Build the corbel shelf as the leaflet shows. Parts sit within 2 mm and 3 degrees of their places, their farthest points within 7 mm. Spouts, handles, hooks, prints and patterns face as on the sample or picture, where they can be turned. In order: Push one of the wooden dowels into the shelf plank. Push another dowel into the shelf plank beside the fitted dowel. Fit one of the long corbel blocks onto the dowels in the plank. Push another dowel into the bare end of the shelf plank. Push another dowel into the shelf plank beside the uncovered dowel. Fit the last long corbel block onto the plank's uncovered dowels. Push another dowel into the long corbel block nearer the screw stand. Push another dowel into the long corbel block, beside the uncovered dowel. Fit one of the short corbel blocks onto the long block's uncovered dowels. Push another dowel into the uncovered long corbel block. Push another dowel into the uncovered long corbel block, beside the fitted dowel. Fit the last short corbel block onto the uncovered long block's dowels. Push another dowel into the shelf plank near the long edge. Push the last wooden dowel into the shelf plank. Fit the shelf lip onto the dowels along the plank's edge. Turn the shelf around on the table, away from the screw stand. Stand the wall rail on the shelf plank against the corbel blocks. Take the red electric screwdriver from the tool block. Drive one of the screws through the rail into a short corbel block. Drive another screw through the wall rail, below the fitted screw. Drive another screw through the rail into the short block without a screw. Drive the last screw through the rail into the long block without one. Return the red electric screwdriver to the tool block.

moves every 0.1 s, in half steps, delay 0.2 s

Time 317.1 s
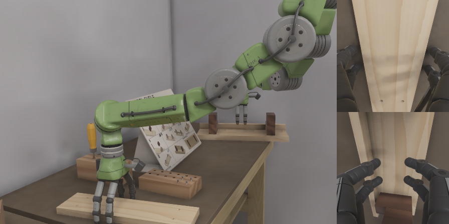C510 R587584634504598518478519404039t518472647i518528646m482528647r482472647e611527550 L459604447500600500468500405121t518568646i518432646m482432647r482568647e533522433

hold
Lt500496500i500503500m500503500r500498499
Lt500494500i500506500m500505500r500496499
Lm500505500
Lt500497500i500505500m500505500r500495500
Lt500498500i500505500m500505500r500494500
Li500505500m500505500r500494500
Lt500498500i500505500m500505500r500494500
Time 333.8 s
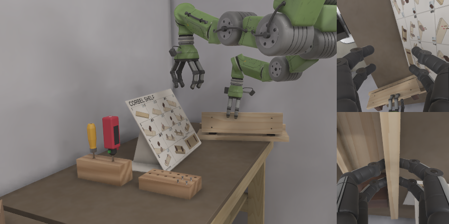C510 R573576622486599502477499403011t518486643i518513644m482514643r482486644e610518548 L516530546500600500427500568062t518539646i518461646m482461647r482539646e550485478

hold
R500496496 L501498492
R498496495
hold
hold
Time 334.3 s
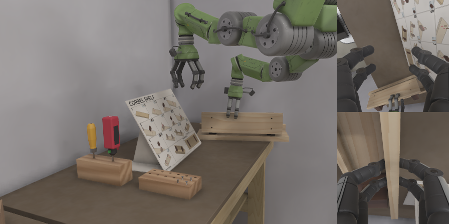C510 R573576622486599502477499403011t518486643i518513644m482514643r482486644e610518548 L516530546500600500427500568062t518539646i518461646m482461647r482539646e550485478

hold
R503498499
R504502500499500497500
R506506502t500547463m500442434
R505508504
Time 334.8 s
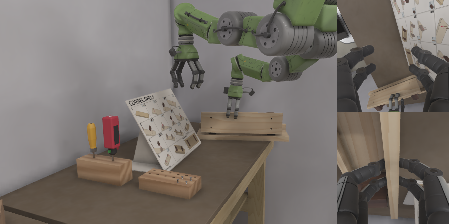C510 R573577622487599503477499403011t518486643i518513644m482514643r482486644e610518548 L516530546500600500427500568062t518539646i518461646m482461647r482539646e550485478

R505508504
R504504501
R503502497
hold
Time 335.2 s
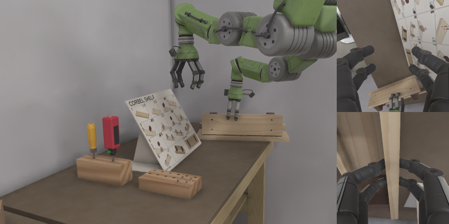C510 R574579623487599502477499403011t518486643i518513644m482514643r482486644e610518549 L516530546500600500427500568062t518539646i518461646m482461647r482539646e550485478

hold
R501498496t500538475i500449456m500448455r500553454
Rt500515494i500478490m500477490r500523490
Rt500499500i500500501m500500501r500500501
Ri500501500m500501500r500499500
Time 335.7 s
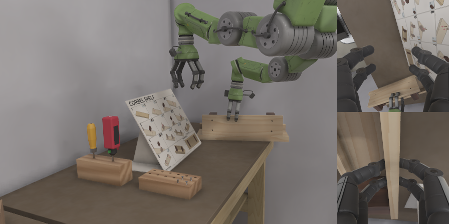C510 R574580623487599502477499403011t518486643i518513644m482514644r482486644e610518549 L516530545500600500427500568062t518539646i518461646m482461647r482539646e550485478

Rt500499499i500501499m500501499r500499499
Rt500499499i500501499m500501499r500500499
Rt500497499i500502499m500502499r500498499
Ri500502500m500502500
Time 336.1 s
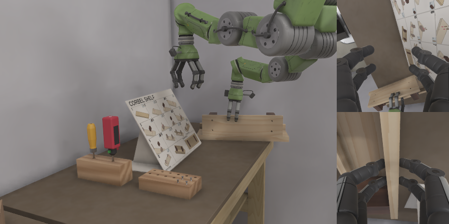C510 R574580623487599502477499403017t518483644i518516645m482516645r482483645e610518549 L516530545500600500427500568062t518539646i518461646m482461647r482539646e550485478

Rt500494501i500507501m500507501r500493500 L498500493501502503500
Rt500487503i500514502m500514502r500486502 L492504486502506507500
Rt500481503i500519502m500519502r500481502 L482510474502514516500
Rt500479502i500522502m500521502r500479502 L471520463505522527500
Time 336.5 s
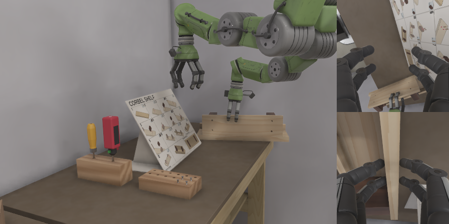C510 R574580623488599502477499403025t518478644i518520645m482520645r482479644e610518549 L515530545499600501428499569062t518539646i518461646m482461647r482539646e550485478

Rt500479501i500522501m500521501r500479501 L459526450505528538500
Rt500480500i500521500m500521500r500480500 L450532440502534546500
Rt500481500i500520500m500520500r500480500 L445536436498538551500
Rt500485500i500516500m500517500r500483500 L443538436495538554500
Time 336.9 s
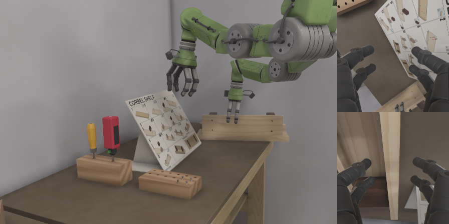C510 R574580623488599502477499403075t518453647i518545647m482544647r482456647e610518549 L507535537477597506443482580062t518539646i518461646m482461647r482539646e555494469

R501496498t500492500 L441540435492536555500
R501490498i500505499 L441540435489532556500
R501482498 L441540435487530557500
R501472498 L441542435484528558500
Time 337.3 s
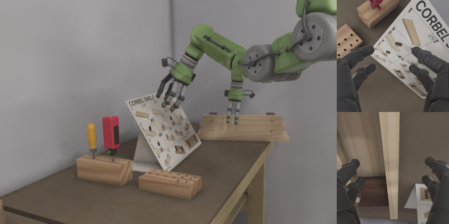C510 R574580623488599502477499403110t518436647i518563647m482563647r482437647e610518549 L493543524444582513478470593062t518539646i518461646m482461647r482539646e563509452

R501462498 L441542437482526557500
R501450503 L441544437480524559500
R503440510 L444546440479518554500
R507432522 L449552448480514548500
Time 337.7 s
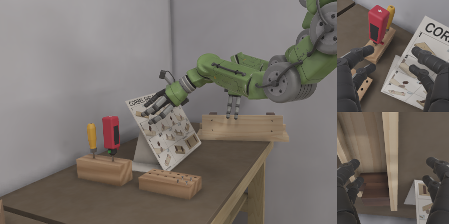C510 R574573623488599502477499403112t518436647i518564646m482564647r482436647e610517550 L479551510418554519509479597062t518539646i518461646m482461647r482539646e571520435

R508432531 L456550464484510537500
R509436533 L465548478491506524500
R508446529 L475534488495502513500
R507462520 L483520494498500506500
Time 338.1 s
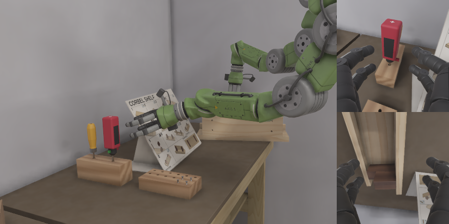C510 R575559628488599502477499403112t518436647i518564646m482564647r482436647e609511554 L468560501407529522522498597062t518539646i518461646m482461647r482539646e575528428

R505478510 L491508496
L497502497
L499500497
hold
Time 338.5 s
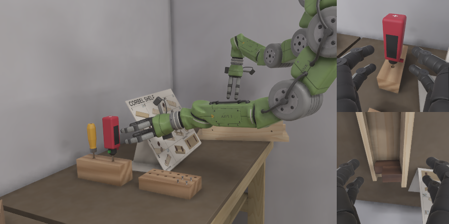C510 R576552633488599502477499403112t518436647i518564646m482564647r482436647e608505560 L465564501406526522523500597062t518539646i518461646m482461647r482539646e573530430

hold
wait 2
R501498498 L500500500
hold
hold
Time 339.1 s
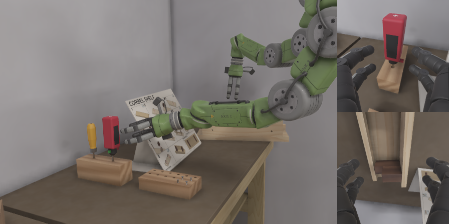C510 R576553633488599502477499403112t518436647i518564646m482564647r482436647e608505560 L465564501406526522523500597062t518539646i518461646m482461647r482539646e573530430

hold
L496498499
L492500499
L485502501
L475502503
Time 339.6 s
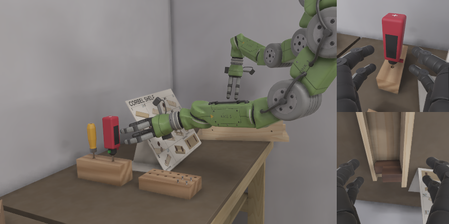C510 R576553633488599502477499403112t518436647i518564646m482564647r482436647e608505560 L464564501406526522523500597062t518539646i518461646m482461647r482539646e573530430

L468502505
L466504506
L466504506
L466504504
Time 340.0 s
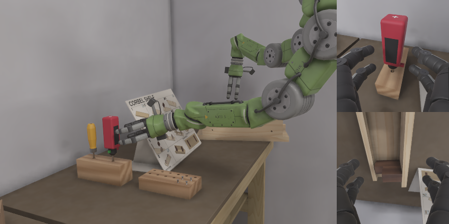C510 R576553633488599502477499403112t518436647i518564646m482564647r482436647e608505560 L460565502406526522523500597062t518539646i518461646m482461647r482539646e569530434

L471502504
L478502502
L485502501
L491500501
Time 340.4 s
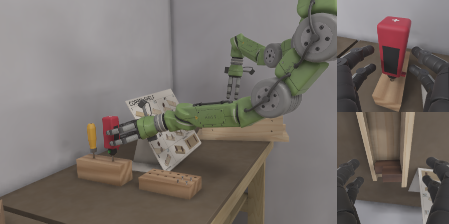C510 R576553633488599502477499403112t518436647i518564646m482564647r482436647e608505560 L452566504406526522523500597062t518539646i518461646m482461647r482539646e564529438

hold
hold
hold
Lt500495500i500505500m500505500r500495500
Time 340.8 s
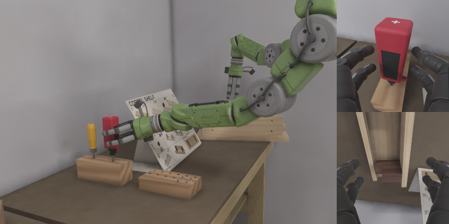C510 R576553633488599502477499403112t518436647i518564646m482564647r482436647e608505560 L449567505406526522523500597062t518539646i518461646m482461647r482539646e562529439

hold
Lt500495500i500505500m500505500r500495500
Lt500495500i500505500m500505500r500495500
Lt500495500i500505500m500505500r500495500
Lt500495500i500505500m500505500r500495500
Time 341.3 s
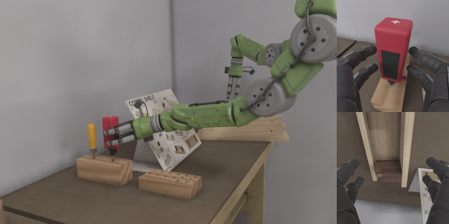C510 R576553633488599502477499403112t518436647i518564646m482564647r482436647e608505560 L449567505406526522523500597053t518534646i518465646m482465647r482534646e562529439

Lt500495500i500505500m500505500r500495500
Lt500498500i500505500m500500499r500495500
Lt500501500i500505500m500499500r500495500
Li500499500r500495500
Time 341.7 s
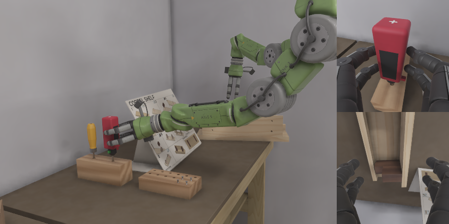C510 R576553633488599502477499403112t518436647i518564646m482564647r482436647e608505560 L450567505406526522523500597042t518529647i518471646m482469647r482529646e562529439

Lt500489497i500515496m500515497r500486496
Lt500465485i500546476m500547478r500455476
Lt500450467i500563447m500564449r500439447
Lt500447460i500564437m500565439r500437435
L499494497i500563439m500563441r500437436
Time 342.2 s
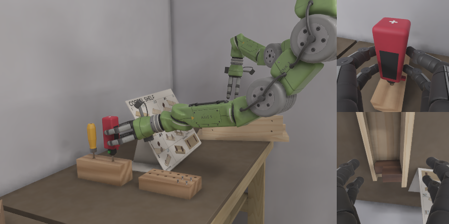C510 R576553633488599502477499403112t518436647i518564646m482564647r482436647e608505560 L450567505406526522523500597038t518527646i518474646m482472646r482525646e562529439

L501488496i500562442m500563444
R501498496 L501476496t501446460i500560447m500561448r500436435
L501460498i500559450m500559452
L503450497
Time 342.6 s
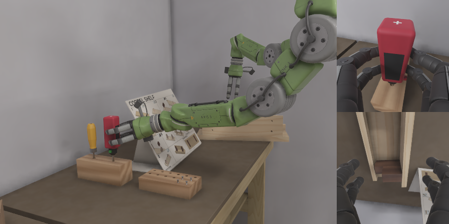C510 R576553633488599502477499403112t518436647i518564646m482564647r482436647e608505560 L449567505406526522523500597035t518529645i518478642m482477642r482527646e562529439

L503442497
L501438498
L501436498
L503438493500498500500
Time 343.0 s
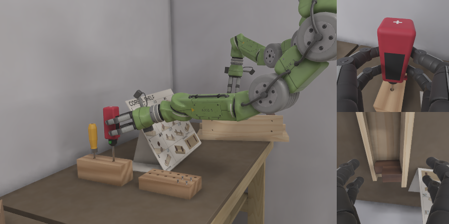C510 R576553633488599502477499403112t518436647i518564646m482564647r482436647e608505560 L450557504406526522523500597035t519529645i518478642m482477642r482528646e564526438

L505440482501494496500
L511450466501486492500
L517462444501476487500
L522480425502466484500
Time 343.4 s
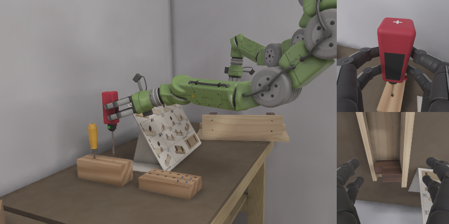C510 R576553633488599502477499403112t518436647i518564646m482564647r482436647e608505560 L450544503406528520521500598035t519529645i518478642m482477642r482528646e565522437

L525496411500458483500
L529506402499452485500t499445459i500559451m500559453r500435434
L528510397498448489500
L528512397498446495500
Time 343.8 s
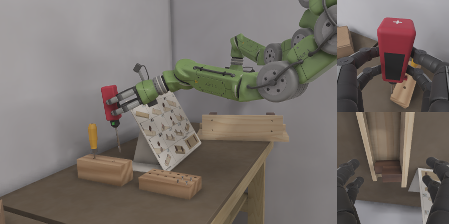C510 R576553633488599502477499403112t518436647i518564646m482564647r482436647e608505560 L454540488408538499498498600035t519529645i518478642m482477642r482528646e568519434

L528512397496444500500
L528512397493446506500
L527512395489448511500
L527512401488452515500i500559452
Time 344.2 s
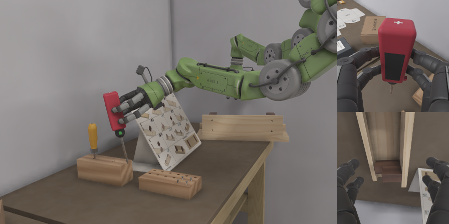C510 R576553633488599502477499403112t518436647i518564646m482564647r482436647e608505560 L460542469415543469466500594035t517529645i518479642m482476642r482527645e568519434

L525510413489458517500
L517508432490468515500
L511506453492478510500
L508502473495488507500
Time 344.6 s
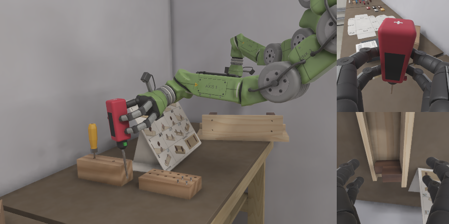C510 R576553633488599502477499403112t518436647i518564646m482564647r482436647e608505560 L466545445430532436432501574035t517529645i518478642m482476642r482527645e568520433

hold
L502500494499498502500t502444458i500559453m500559454r500436434
hold
hold
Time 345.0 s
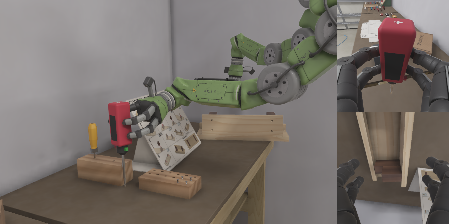C510 R576553633488599502477499403112t518436647i518564646m482564647r482436647e608505560 L468546438436526428425500567035t517529645i518478642m482476642r482527645e567521434

Lt495446459i500560452m500559455r500436433
R498498499
R481496504502498501500
R465496508502494501500 Lt511446461m500561452r500437435
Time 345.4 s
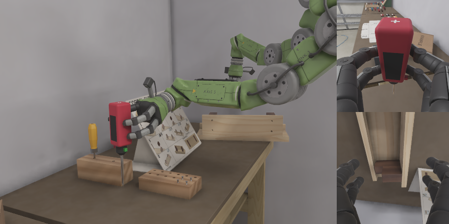C510 R576553633488599502477499403112t518436647i518564646m482564647r482436647e608505560 L468546438436526427425500566035t520528645i518478643m482476642r482527645e567521434

R458496510501492503500 Lt513448465i500561449m500563449r500438437
R460498510501494503500 Lt509449466i500563446m500563448r500438439
R476496506502496501500 Lt496452468i500565441m500563447
R494496500502498501500 Lt490455474i500566440m500564446r500439441
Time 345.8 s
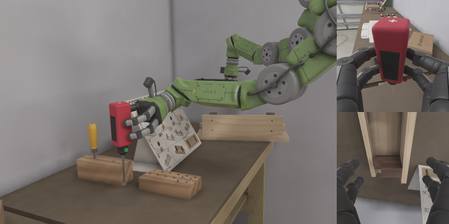C510 R570552635487599502481499402112t518436647i518564646m482564647r482436647e605504562 L468546438436526428425500566034t522524640i518474645m482474644r482525643e567521434

Lt492454472
Lt499453470r500440442
hold
hold
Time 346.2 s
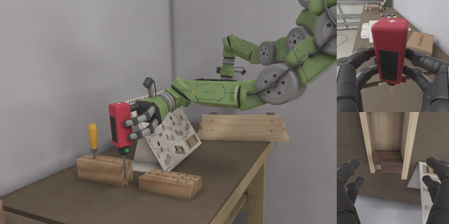C510 R566552636487599502483500402112t518436647i518564646m482564647r482436647e604503564 L468546438436526428425500566034t515524640i518473645m482472644r482523642e567521434

B499497500
B496490500
B492479500
B488468501
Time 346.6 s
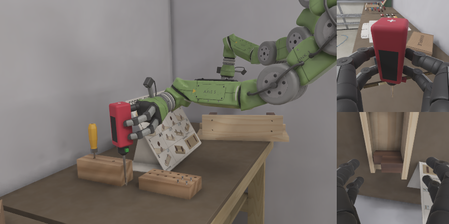C510 R567552636486599503482500402112t518436647i518564646m482564647r482436647e604503564 L468546438436526428425500566034t517523640i518473645m482472644r482523642e567521434

B485459501
Lt501453471m500565445 B483452500
B481448500
B481447501
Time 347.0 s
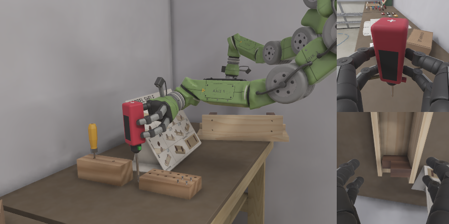C510 R576552644487599503483501402112t518436647i518564646m482564647r482436647e614503573 L478546446436526427425500566034t517523640i518473645m482472644r482523642e577521443

L499500497 B481448501
B482452500
Lt500453472i500565439m500564445r500439443 B484458500
B488467500
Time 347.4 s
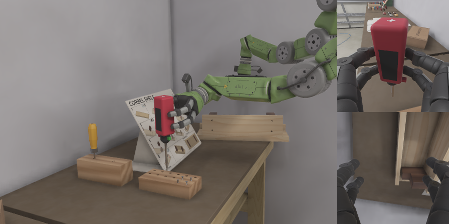C510 R595553662486599502483500401112t518436647i518564646m482564647r482436647e632503589 L497546464436525427425500566034t518523640i518473645m482472644r482523642e595521459

B492477500
B495487500
hold
hold
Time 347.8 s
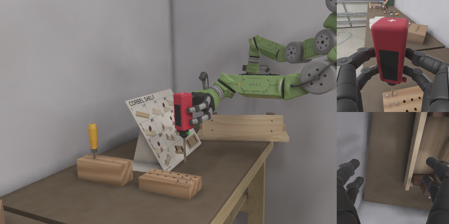C510 R607553672486599502483500401112t518436647i518564646m482564647r482436647e643503599 L509545475436525427425500566034t518524640i518473645m482473644r482524642e607521470

hold
hold
hold
Lt501453472i500564438
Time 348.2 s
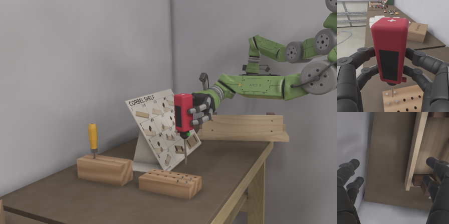C510 R606552672487599503483500401112t518436647i518564646m482564647r482436647e644503600 L509546474436526427425500566034t518524640i518473645m482473644r482524642e608521470

hold
hold
hold
hold
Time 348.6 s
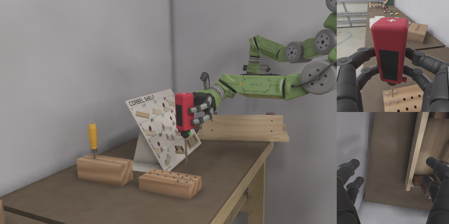C510 R607552673486599502483500401112t518436647i518564646m482564647r482436647e645503600 L510546475436525427425500566034t519524640i518473645m482473644r482524642e608521470

R505500487501502498500 L510506497
R510504474499504497500 L520514499t499453473i500564437
R516512453496506494500 L522526500501500498500
R519516432495508490500 L518532498
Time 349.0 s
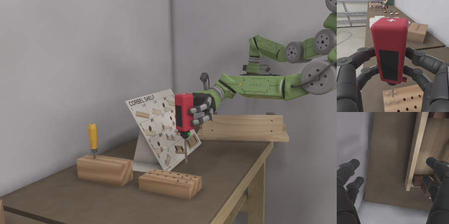C510 R607552672487599503482500402112t518436647i518564646m482564647r482436647e645504600 L510547475436526427425500566034t519524640i518473645m482473643r482524642e608521470

R524522415495510485500 L511526498
R526526403493512485500 L503516497
R528528399493512485500
R528528399494514483500 L501502496
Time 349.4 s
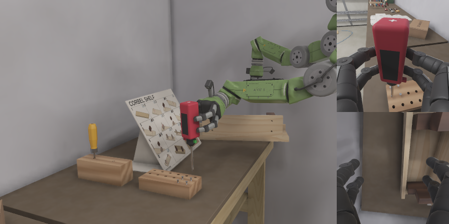C510 R611556659494600501476499403112t518436647i518564646m482564647r482436647e647509589 L514553475437526427425500566035t517524641i518474645m482473643r482524642e610522469

R530528400494514483500
R529528402494512483500 L503498499
R527526412495510485500
R522522425497510486500
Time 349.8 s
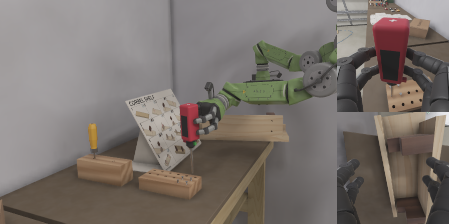C510 R617562637505600497467499406112t518436647i518564646m482564647r482436647e652514573 L513554475437526427425500566035t517525641i518474644m482473643r482524642e610523470

R517516444495508490500
R509508465496504494500
R506504485
hold
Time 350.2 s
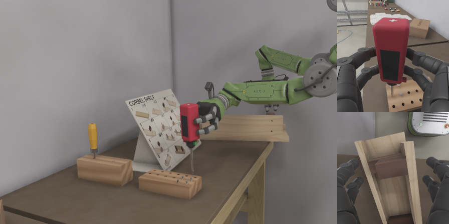C510 R622567621515599494460500408112t518436647i518564646m482564647r482436647e656516562 L513554475437526427425500566035t517525641i518474644m482473643r482524642e610522470

hold
Lt502452473i500562437r500438443
hold
hold
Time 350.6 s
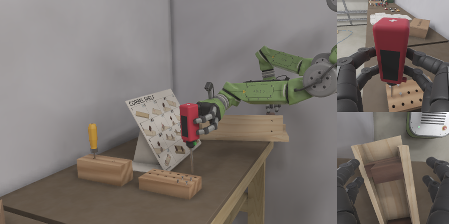C510 R623568619516598493460500408112t518436647i518564646m482564647r482436647e657516561 L513554475437526427425500566035t517525641i518474644m482473643r482524642e610522470

Lt499451473m499562448r500437442
Lt499451472i500561439m499561450r500437441
R503500499
hold
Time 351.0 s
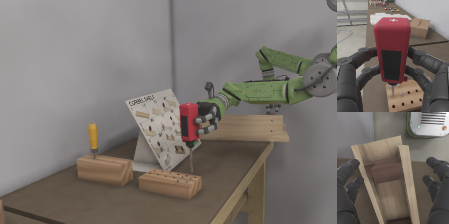C510 R623568619516598493460500408112t518436647i518564646m482564647r482436647e657516561 L513554475437526427425500566035t519526642i518475644m482475642r482526643e610522470

hold
hold
L504498500493498506500
L504500500488498510500
L502498501491500507500
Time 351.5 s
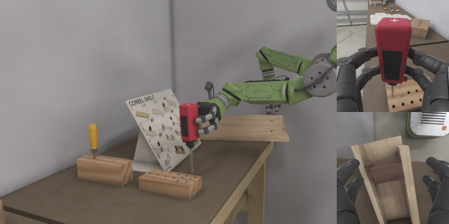C510 R623568620516598493460500408112t518436647i518564646m482564647r482436647e657517561 L513554475437526427425500566035t518526642i518476643m482475642r482526643e610522470

L503498499
hold
hold
hold
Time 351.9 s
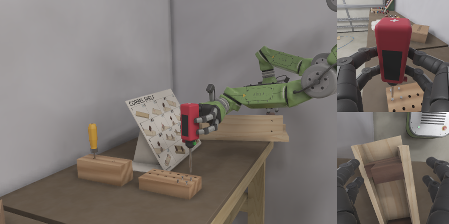C510 R623568620516598493460500408112t518436647i518564646m482564647r482436647e657517561 L514554475436519426424501565035t518526642i518476643m482475642r482526643e609523471

hold
R503502499 L500504500
R503508499 L502510501
R503514499500502500500 L502510501
R503522499 L503508499
